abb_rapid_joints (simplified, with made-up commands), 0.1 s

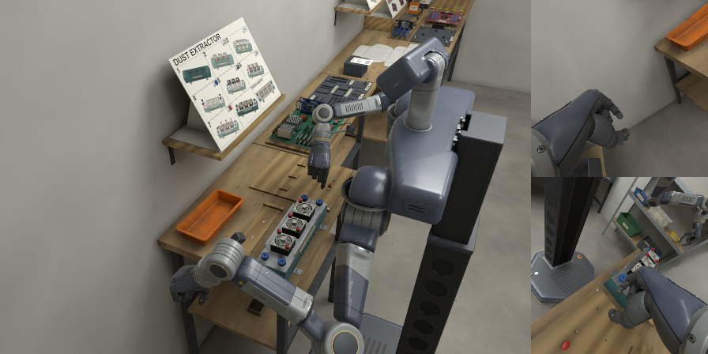R joints 73 82 -99 107 118 -75 -82, 329 -207 92, -1 1 -100, -35 94 2, 21, tips 15 22 124, 15 72 126, 6 44 74, -10 40 66, -21 39 60. L joints 93 59 -61 101 65 -84 -8, 418 464 154, -1 0 -100, -100 1 1, 11, tips 15 -29 125, 15 -65 126, 7 -44 74, -10 -40 66, -21 -39 60. Torso joints 553. Base. Camera -69 1030 1064, 36 -72 -59, -90 -45 -1
T_ROB_R: MoveAbsJ [72.7,82.4,-99.3,106.8,117.7,-75.5,-82.2], v10, fine, tool0;
T_ROB_R: g_MoveTo 20.7;
T_ROB_R: Set_thumb [14.9,22.2,124.5];
T_ROB_R: Set_index [15.5,72.0,125.8];
T_ROB_R: Set_middle [6.3,43.7,74.2];
T_ROB_R: Set_ring [-9.6,39.9,65.8];
T_ROB_R: Set_little [-20.9,39.1,59.9];
T_ROB_L: MoveAbsJ [92.7,58.9,-61.1,101.0,65.3,-83.9,-7.5], v10, fine, tool0;
T_ROB_L: g_MoveTo 10.7;
T_ROB_L: Set_thumb [15.5,-28.8,124.6];
T_ROB_L: Set_index [15.3,-65.3,125.9];
T_ROB_L: Set_middle [6.6,-43.6,73.8];
T_ROB_L: Set_ring [-10.0,-40.0,66.1];
T_ROB_L: Set_little [-21.4,-38.9,59.5];
Set_torso [553.0];
Set_base [0.0,0.0,0.0];

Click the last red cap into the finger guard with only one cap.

T_ROB_R: MoveAbsJ [72.8,82.8,-100.3,101.0,118.5,-83.1,-95.1], v300, fine, tool0;
T_ROB_R: g_MoveTo 20.5;
T_ROB_R: Set_thumb [15.0,22.0,124.5];
T_ROB_R: Set_index [15.4,72.1,125.8];
T_ROB_R: Set_middle [6.0,43.8,73.9];
T_ROB_R: Set_ring [-9.7,40.0,65.0];
T_ROB_R: Set_little [-21.0,39.2,59.5];
T_ROB_L: MoveAbsJ [92.7,59.0,-61.0,101.1,65.4,-84.0,-7.5], v20, fine, tool0;
T_ROB_L: g_MoveTo 10.2;
T_ROB_L: Set_thumb [16.0,-28.9,124.4];
T_ROB_L: Set_index [15.2,-65.2,125.8];
T_ROB_L: Set_middle [6.5,-43.8,74.0];
T_ROB_L: Set_ring [-10.1,-39.9,66.1];
T_ROB_L: Set_little [-20.7,-39.1,59.6];
Set_torso [551.5];
Set_base [0.0,0.1,0.0];
